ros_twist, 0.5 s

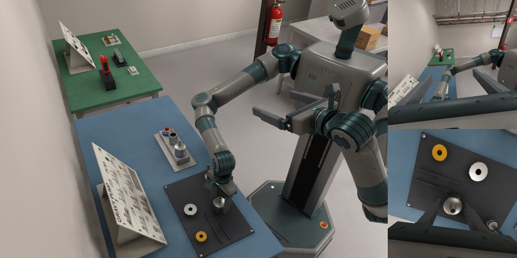R 638 -64 44, 0 0 -100, -8 -100 0, 70. L 547 39 577, -24 -92 -31, -97 22 9, 128. Base. Camera 1185 405 1076, -50 -57 -65, -75 66 -1

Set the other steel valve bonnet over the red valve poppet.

right_twist: {linear: {x: 0.001, y: -0.001, z: -0.007}, angular: {x: 0.01, y: 0.00, z: 0.00}}
right_gripper: {position: 0.070}
left_twist: {linear: {x: 0.000, y: 0.000, z: 0.000}, angular: {x: 0.00, y: 0.00, z: 0.00}}
left_gripper: {position: 0.128}
cmd_vel: {linear: {x: 0.000, y: 0.000}, angular: {z: 0.000}}
